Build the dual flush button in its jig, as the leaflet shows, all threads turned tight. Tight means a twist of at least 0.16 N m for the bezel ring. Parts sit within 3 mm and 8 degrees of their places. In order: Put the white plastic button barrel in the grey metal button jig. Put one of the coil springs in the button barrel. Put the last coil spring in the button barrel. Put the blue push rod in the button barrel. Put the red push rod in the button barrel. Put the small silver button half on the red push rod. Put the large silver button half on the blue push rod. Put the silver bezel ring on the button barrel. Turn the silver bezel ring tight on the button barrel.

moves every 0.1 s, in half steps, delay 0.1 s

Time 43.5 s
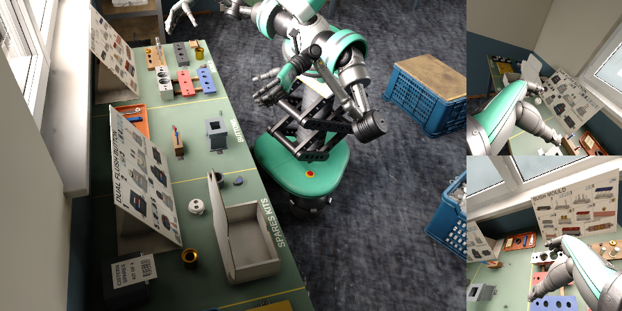C544 R450693641514561422402522500096t515488623i521606624m504606625r487607622l472604602e507713731 L520685519410544498503509600096t515512623i521394624m504394625r487393622l472396602e621722514

hold
L500500500499500498500
L495498498493502495500
L485498494483506486500
L476496490474510478500
L472496486465514469500e488464486
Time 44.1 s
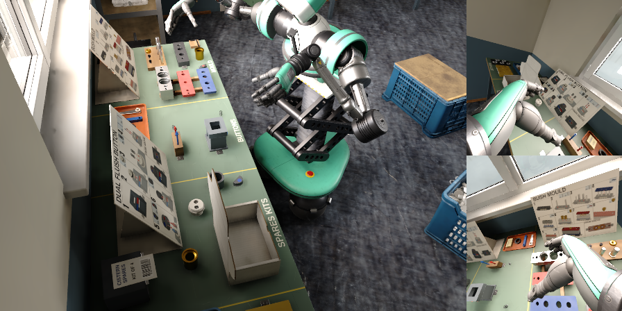C544 R450693641514561422402522500096t515488623i521606624m504606625r487607622l472604602e507713731 L519685518412548498505515599096t515512623i521394624m504394625r487393622l472396602e620720513

L469494478456514463500e489454485
L472494467451512458500e492448486
L476494458449512458500e496446489
L483494450450510457500e501448490
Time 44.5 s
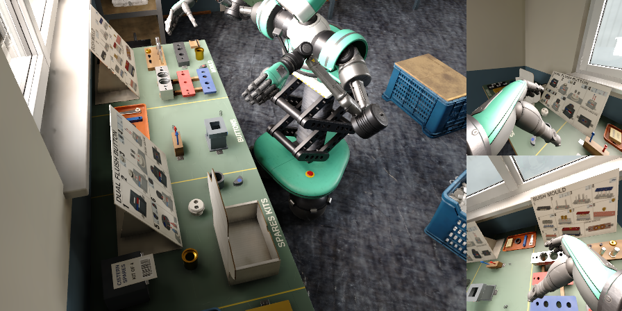C544 R450693641514561422402522500096t515488623i521606624m504606625r487607622l472604602e507713731 L513685512428568486523542588096t515512623i521394624m504394625r487393622l472396602e617709510

L490492446454506459500e502452492
L497490446461504462500e504458495
L503494452469502469500e508470498
L505492465479500480500e506480499
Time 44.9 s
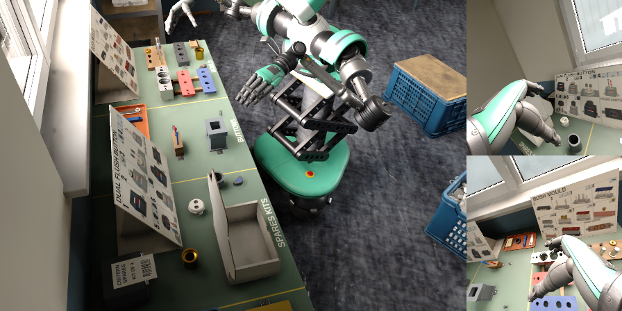C544 R450693641514561422403522500096t515488623i521606624m504606625r487607622l472604602e507713731 L511684501449579466542557570096t515512623i521394624m504394625r487393622l472396602e618701508

L504496482488500491500e504488500
L502498495
hold
hold
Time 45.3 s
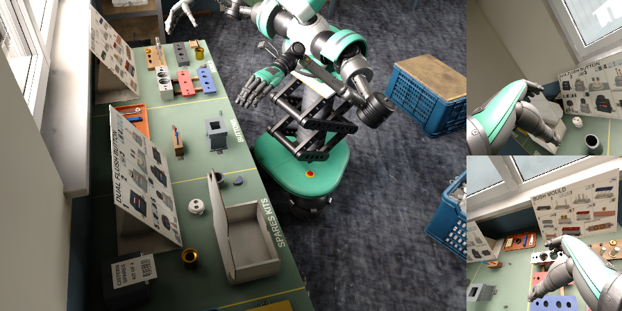C544 R450693641514561422403522500096t515488623i521606624m504606625r487607622l472604602e507713731 L512683497454579460546560566096t515512623i521394624m504394625r487393622l472396602e619699508

hold
hold
R503498496497500499500 L500500500
R507494487493500495500
R512488473483498491500
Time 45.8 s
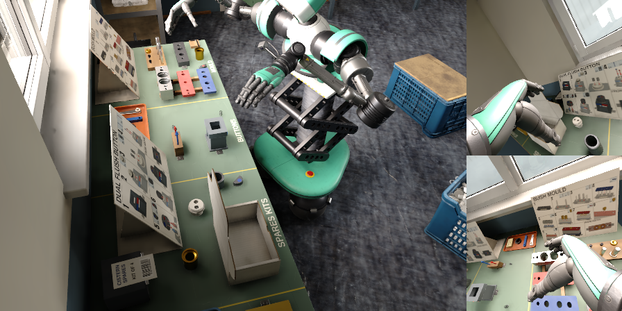C544 R450693640514560421403523499096t515488623i521606624m504606625r487607622l472604602e507714731 L512683497453579460546560566096t515512623i521394624m504394625r487393622l472396602e619699508

R517480456473496485500
R523472443462496478500
R531462432454496466500
R539452426445496455500
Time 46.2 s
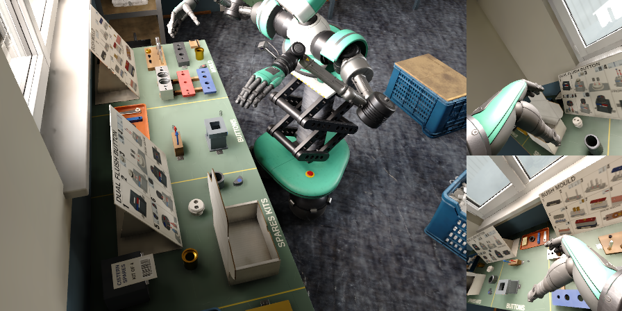C544 R455686628525535410408537489096t515488623i521606624m504606625r487607622l472604602e506713730 L512683497454579460546560566096t515512623i521394624m504394625r487393622l472396602e619699508

R540442425439496445500
R539434427434496432500
R534426435431496417500e489492492
R523424448429494402500e489492492
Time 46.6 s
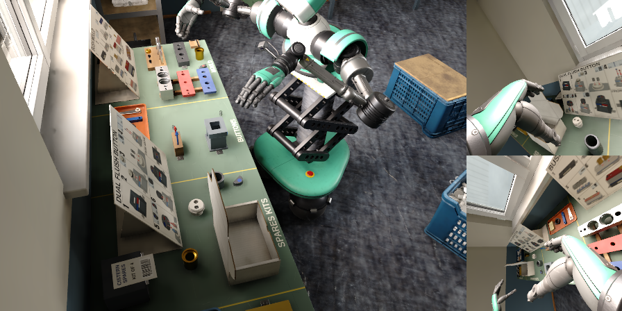C544 R463673615532488406428561468096t515488623i521606624m504606625r487607622l472604602e504712729 L512683497454579460546560566096t515512623i521394624m504394625r487393622l472396602e619699508

R507426459428494389500e489494492
R486438471428494375500e488496491
R464452481430494363500e488496491
R443478488431492353500e487498489
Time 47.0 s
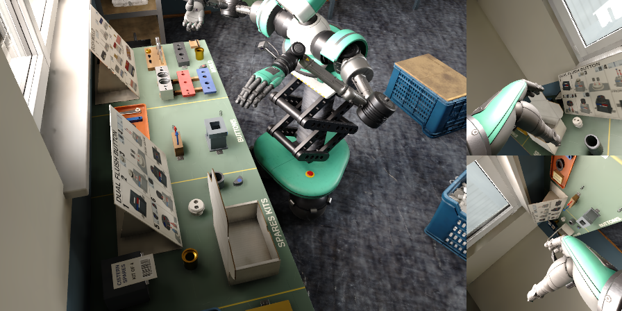C544 R462657608500430428488571431096t515488623i521606624m504606625r487607622l472604602e502710727 L512683497454579460546560566096t515512623i521394624m504394625r487393622l472396602e619699508

R431506491434490346500
R425540489439490346500
R433568483445490350500
R447592475452492357500
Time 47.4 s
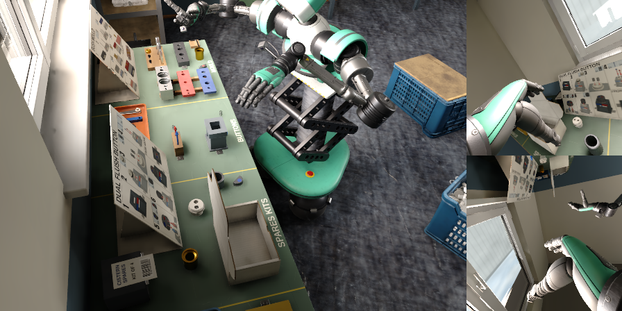C544 R445661607429445457544513411096t515488623i521606624m504606625r487607622l472604602e499709725 L512683497453579460546560566096t515512623i521394624m504394625r487393622l472396602e619699508

R466606468460494364500
R485614465468496373500e481500479
R501616465474500384500e482494480
R514612467481504396500e484494484
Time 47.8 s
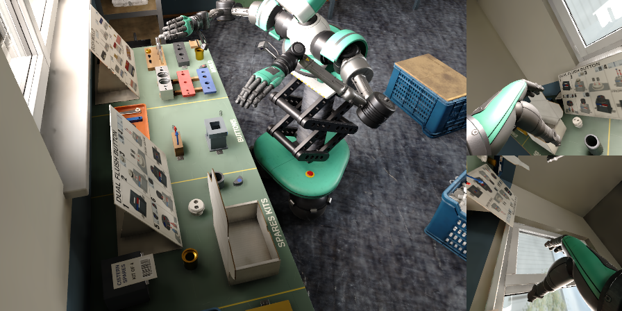C544 R438689600412523459524447419096t515488623i521606624m504606625r487607622l472604602e494710719 L512683497454579460546560566096t515512623i521394624m504394625r487393622l472396602e619699508

R526604472487504407500e486496478
R533594477492506417500e487496485
R535582485498508430500e488494486
R533566489501508444500e490492490
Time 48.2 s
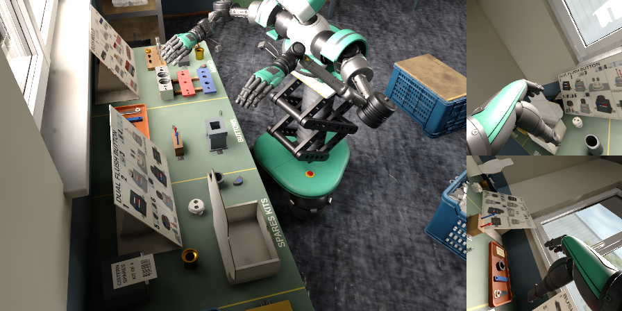C544 R444708595434563459489438422096t515488623i521606624m504606625r487607622l472604602e492710716 L512683497454579460546560566096t515512623i521394624m504394625r487393622l472396602e619699508

R526548492500506459500
R519530496500504472500
R511518499501502486500
R504506500502500495500
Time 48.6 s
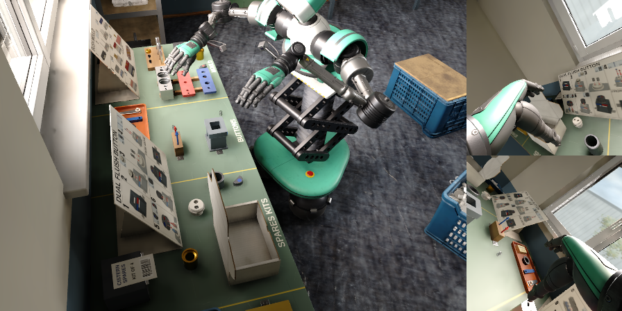C544 R449718594452579462470444423096t515488623i521606624m504606625r487607622l472604602e490709714 L512683497453579460546560566096t515512623i521394624m504394625r487393622l472396602e619699508

hold
hold
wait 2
R500494500 L501494502e491510500
R503480501e507520492 L502482503e470532503
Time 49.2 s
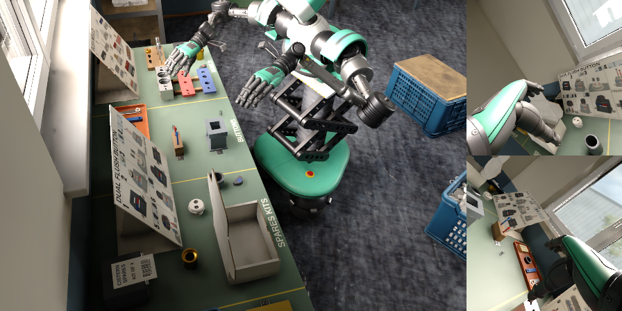C544 R450718594453580462469445423096t515488623i521606624m504606625r487607622l472604602e490709714 L512683497453579460546560566096t515512623i521394624m504394625r487393622l472396602e619699508

R503470501498500501500e514536483 L502472503e450552512
R501478502e520546478 L500478500e438566524
R498496501500500500500e517548477 L498496497e438570528
R499508498502500499500e509536483 L498508497501500497500e459550521
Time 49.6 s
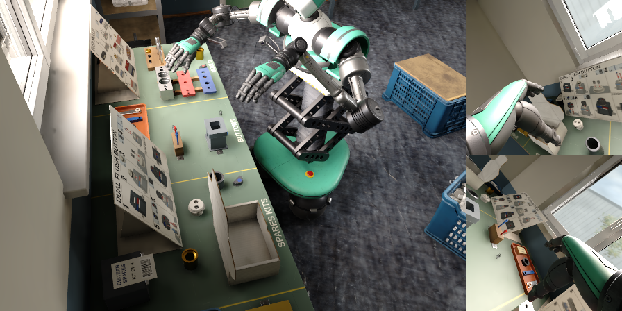C544 R450714594452579461470444423096t515488623i521606624m504606625r487607622l472604602e492715712 L512678498453579460545560566096t515512623i521394624m504394625r487393622l472396602e610708511

Re502518492 Le482522508
hold
R501496502
hold
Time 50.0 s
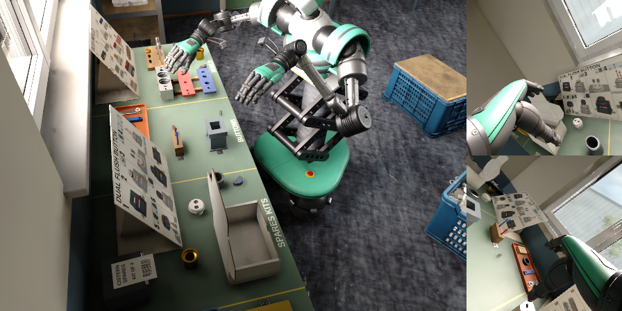C544 R450715593453579462469445423096t515488623i521606624m504606625r487607622l472604602e493719709 L512680497454580461546559566096t515512623i521394624m504394625r487393622l472396602e605715513

Rr500499500
Ri501500500m501500500r500480501l501492504
Ri502500500m502500500r501448487l503463506
Ri502500500r502437457l507439486
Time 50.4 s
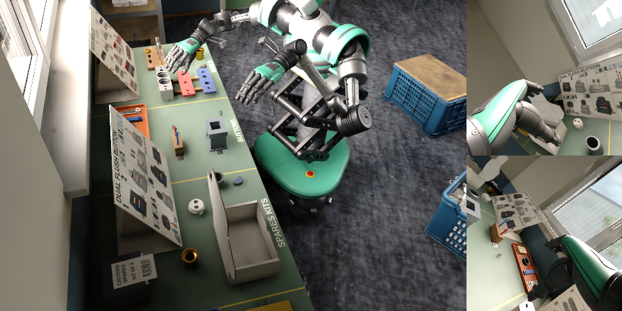C544 R449715594453579462469445423096t515488623i522605624m504606625r487594623l472599605e493719709 L512680497454580461546559566096t515512623i521394624m504394625r487393622l472396602e605714513

Rr502458447l506447460
Rr502486461l505473456
Rr501499487l501496474
Rr500500498l500500491
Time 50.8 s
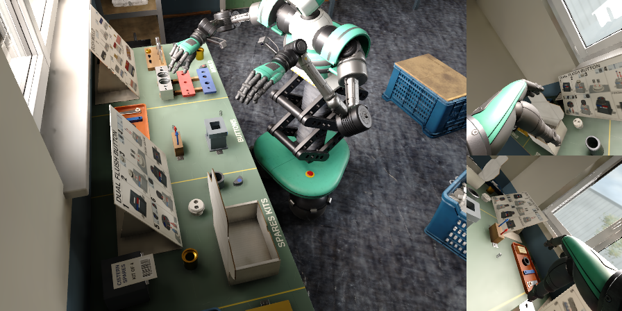C544 R449714594453579462469445423096t515488623i523606624m506606625r490540571l479538572e493719710 L512679497454580461546559566096t515512623i521394624m504394625r487393622l472396602e605714513

Rr500500498
Rr500501497l500500498 B503503500
Rr500500498l500500498 B508508500
Rr500500498 B514514500
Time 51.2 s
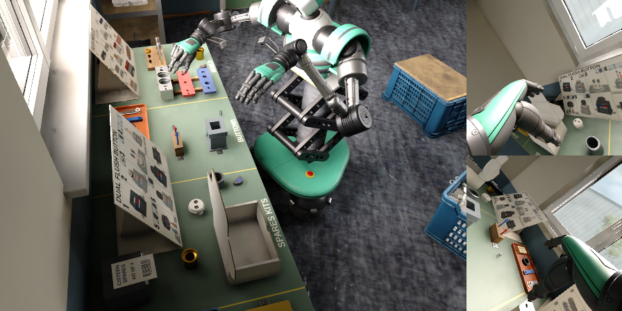C544 R449714594453579462469444423096t515488623i523606624m506606625r490540568l479538562e493719709 L512679497454579461546559566096t515512623i521394624m504394625r487393622l472396602e605714513

Rr500500499l500500498 B520519500
B525524500
B530528500
B533532500
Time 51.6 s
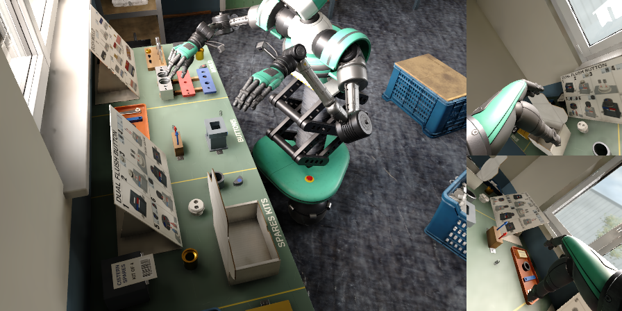C544 R447714583453579462469444423096t515488623i523606624m506606625r490540566l478539560e491719699 L510679487454579461546559566096t515512623i521394624m504394625r487393622l472396602e603714503

B537535500
B539537500
B540538500
B540538500
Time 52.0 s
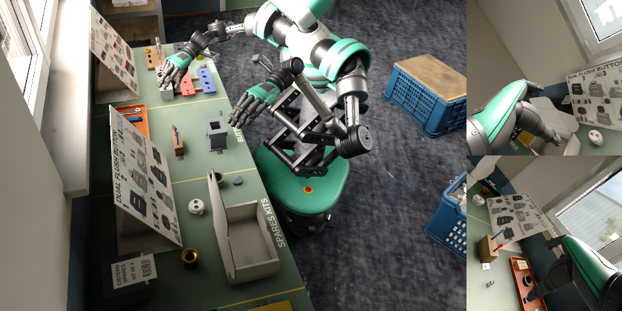C544 R442714564453579462469445423096t515488623i523606624m506606625r490540566l478539560e486719680 L505679467454579461546559566096t515512623i521394624m504394625r487393622l472396602e598714483

B539538500
B538537500
B535534500
B532531500
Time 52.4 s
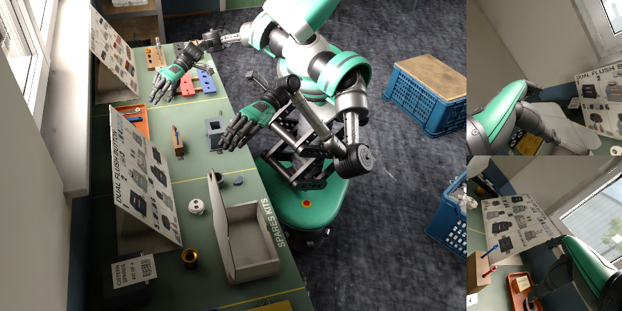C544 R437715542453579462469445423096t515488623i523606624m506606625r490540566l478539560e481719658 L500680445454580461546559566096t515512623i521394624m504394625r487393622l472396602e593714462

B528527500
B524522500
B518517500
B512511500
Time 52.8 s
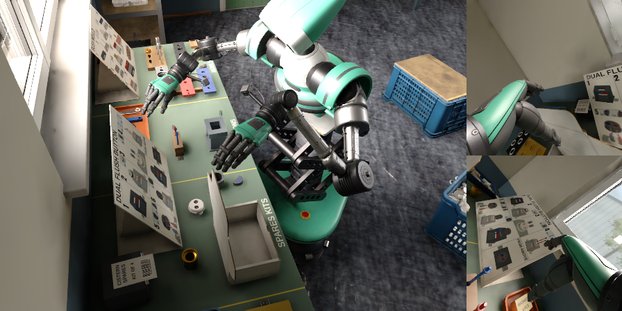C544 R433715524453580462469445422096t515488623i523606624m506606625r490540566l478539560e477719640 L496680428454580461546559566096t515512623i521394624m504394625r487393622l472396602e588714443

B506506500
hold
hold
hold
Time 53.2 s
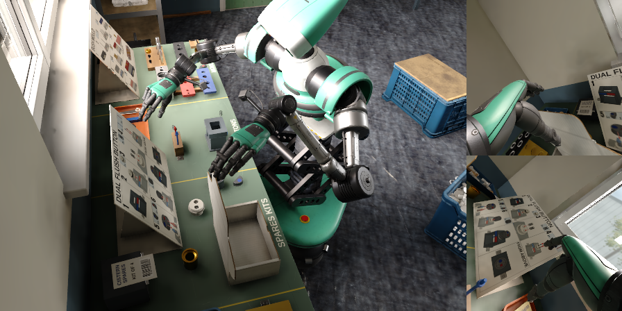C544 R432715521453579462469445423096t515488623i523606624m506606625r490540566l478539560e476719637 L495680425454580461546559566096t515512623i521394624m504394625r487393622l472396602e588714441

hold
hold
hold
hold
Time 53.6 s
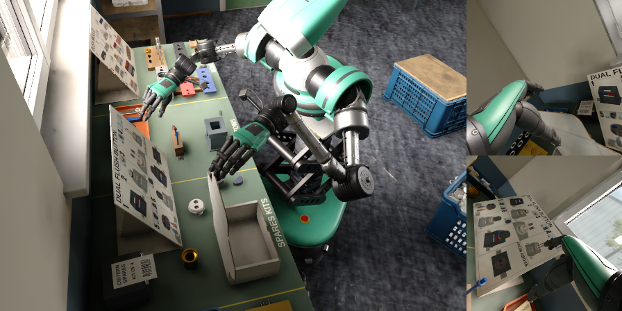C544 R432715522453579462469445423096t515488623i523606624m506606625r490540566l478539560e476719638 L495680425454580461546559566096t515512623i521394624m504394625r487393622l472396602e588714441

R517498470505494497500t500504501i501493501m500496500
R536498434508486493500t500509501i501487501m500490500
R551498403511480491500t500511501i500486501m500488500
R556500391515478489500t500513500i500489500m500488500
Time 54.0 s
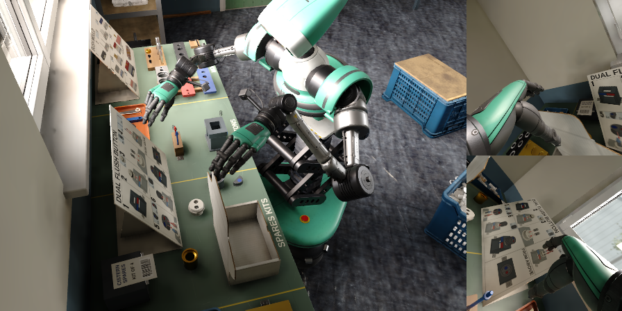C544 R438715511459583462474450418084t515496624i524593626m506597625r490540566l478539560e472722626 L495679425454580461546559566096t515512623i521394624m504394625r487393622l472396602e588714441

R560504386516476488500t500507500i500496500m500494500
R563510387518476487500t500506500i500497500m500495500
R561520388522478486500t500504500m500498500
R559528389525478484500t500512500i500495500m500495500r500500498l501501498
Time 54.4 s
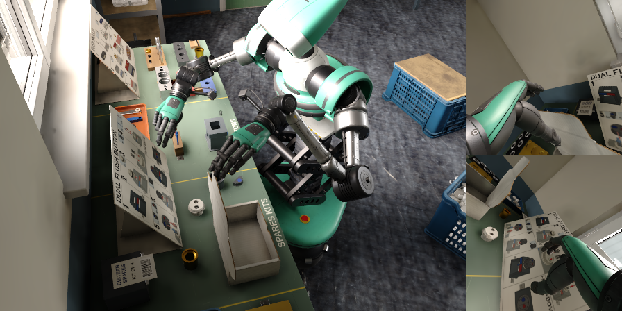C544 R449716491470590467483461409070t515504624i524588626m506590625r490540566l478539560e468722607 L495679425454580461546559566096t515512623i521394624m504394625r487393622l472396602e588714441

R556538391526478481500t500502500i500500499m501499500r500501500l500501500
R555546393528478480500t500498500i500501500m501499500r500500501
R553552394529478479500r500500501l500500501
R551556398529480479500
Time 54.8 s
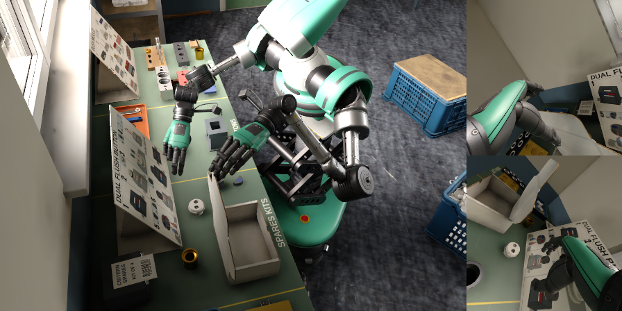C544 R461725469487598483494482402065t515508624i524587625m507588625r490540566l478539560e470717581 L495679425454580461546559566096t515512623i521394624m504394625r487393622l472396602e588714441

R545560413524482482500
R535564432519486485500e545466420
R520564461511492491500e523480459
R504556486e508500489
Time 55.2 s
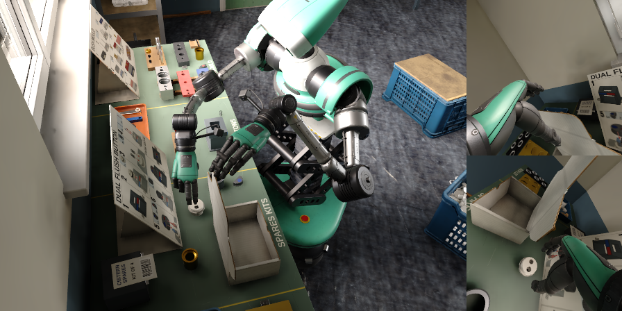C544 R471737453500600500505500400066t515506624i524587626m507588625r490540566l479539560e479710559 L495679425454580461546559566096t515512623i521394624m504394625r487393622l472396602e588714441

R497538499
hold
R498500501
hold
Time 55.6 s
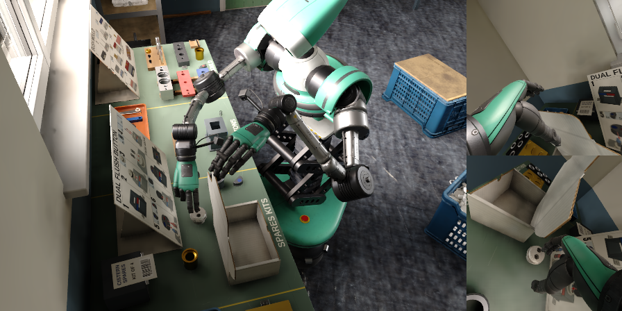C544 R471743452500600500505500400066t515506624i524587626m507588625r490540566l479539560e480710558 L495679425454580461546559566096t515512623i521394624m504394625r487393622l472396602e588714441

hold
hold
R497476531488498507500 L500468500
R495452565477496515500 L497438499
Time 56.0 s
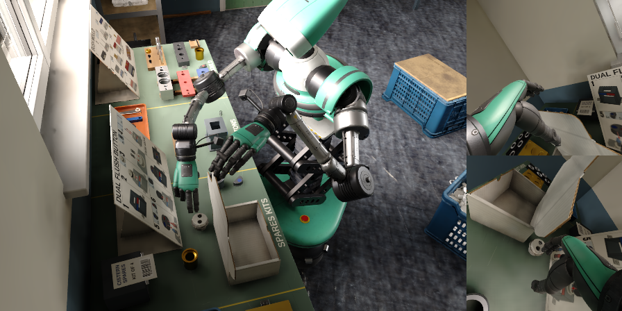C544 R471743452500600500505500400066t515506624i524587626m507588625r490540566l479539560e480710558 L495679425454580461546559566096t515512623i521394624m504394625r487393622l472396602e588714441

R491432594467494523500 L497426502
R493424605465490524500 L497440504
R493420610465490524500 L500466500
R493420610470490524500
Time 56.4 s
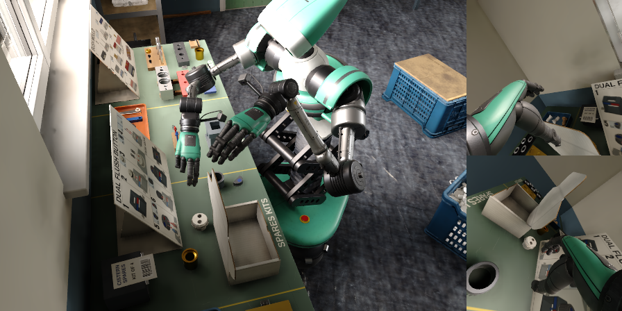C544 R468729470485596476512478403066t515506624i524587626m507588625r490540566l479539560e470717580 L494666425454580461546559566096t515512623i521394624m504394625r487393622l472396602e580708440

R492420608473492522500
R492418608480492521500e489482616
R491420606483492519500
R492422601487492519500
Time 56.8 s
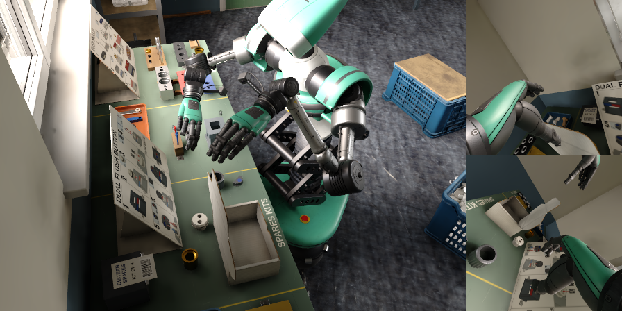C544 R467713491472586458522464410066t515506624i524587626m507588625r490540566l479539560e466718605 L494666425454580461546559566096t515512623i521394624m504394625r487393622l472396602e579707440

R494438584490494515500
R494452563494496510500
R496474534498496505500
R498488513499498503500
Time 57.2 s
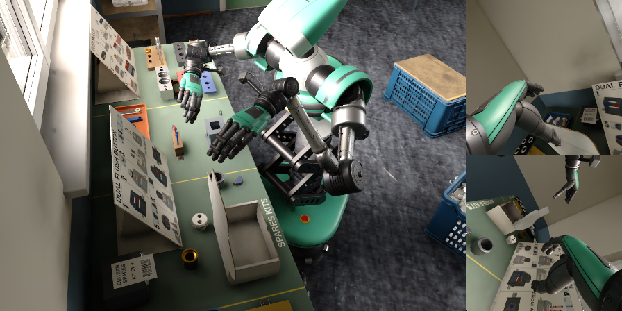C544 R465701507466580452529460413066t515506624i524587626m507588625r490540566l479539560e467712623 L494666425454579461546559566096t515512623i521394624m504394625r487393622l472396602e580707441

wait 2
R500500500
B504501500
B512503501
L499500498 B521506501
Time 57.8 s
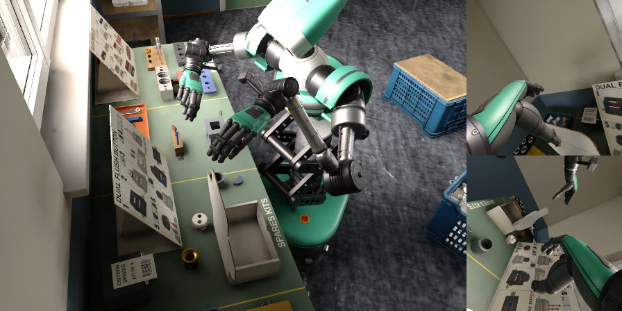C544 R465701507465580451530460413066t515506624i524587626m507588625r490540566l479539560e467712624 L494666425454579460546560566096t515512623i521394624m504394625r487393622l472396602e579707440

L494504494500500500500 B528508502
B532509502
B534510502
B533510501
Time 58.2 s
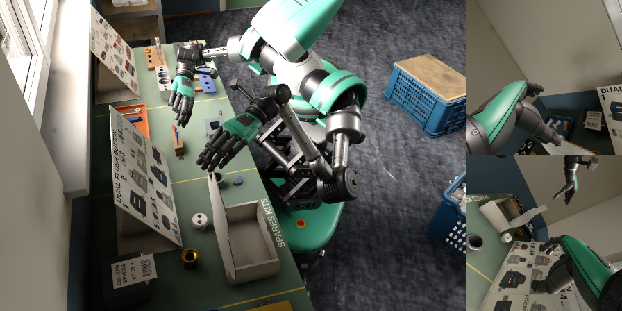C544 R457701497466580451530460413066t515506624i524587626m507588625r490540566l479539560e458712613 L487666414454579460545560566096t515512623i521394624m504394625r487393622l472396602e571707429

B530509501
B524506502
B516504501
hold
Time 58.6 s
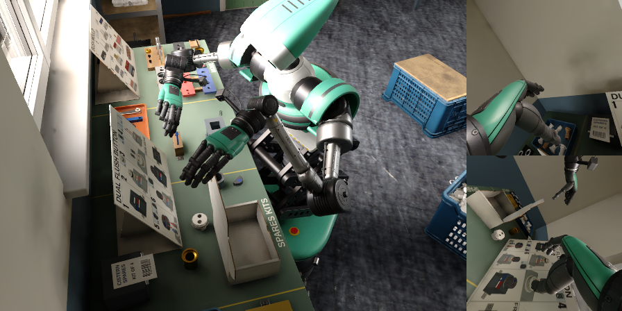C544 R450701488466580451531460413066t515506624i524587626m507588625r490540566l479539560e451712605 L480666405454579460545560566096t515512623i521394624m504394625r487393622l472396602e565707422

hold
hold
hold
hold
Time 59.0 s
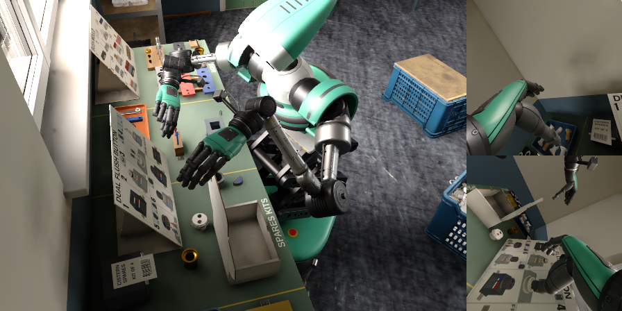C544 R449700487466580451531460414066t515506624i524587626m507588625r490540566l479539560e450712604 L479665405454579460545560566096t515512623i521394624m504394625r487393622l472396602e564707421

L499502498
hold
hold
hold
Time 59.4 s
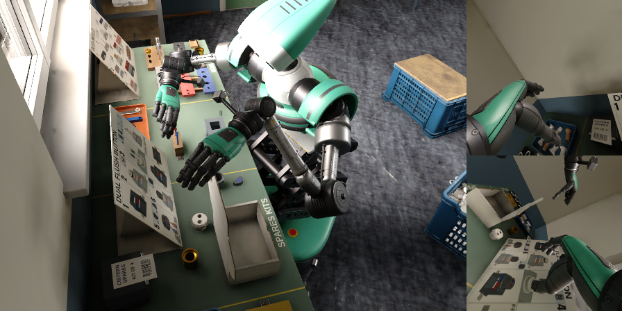C544 R449701487466580451531460413066t515506624i524587626m507588625r490540566l479539560e450712604 L479666405454579460545560566096t515512623i521394624m504394625r487393622l472396602e564707421

hold
R515498466509494495500
R532498430517486490500
R546504398524480486500
